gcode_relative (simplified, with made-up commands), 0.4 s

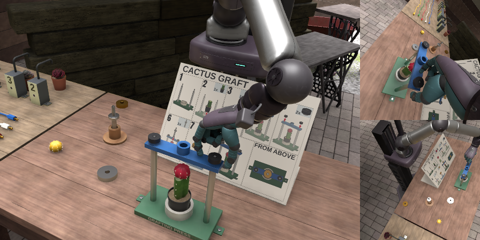R 586 170 1039, 1 0 -100, -16 -99 0, 35, tips 15 13 125, 15 81 126, 6 43 74, -10 41 63, -21 38 58. Base. Camera 1140 333 1479, -78 -35 -52, -44 90 5

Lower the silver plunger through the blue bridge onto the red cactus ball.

G91 G1 X-16.5 Y-31.8 Z34.7 A0.2 B-3.1 C2.9 S37.8
M100 (ring) 0.0 0.0 2.2
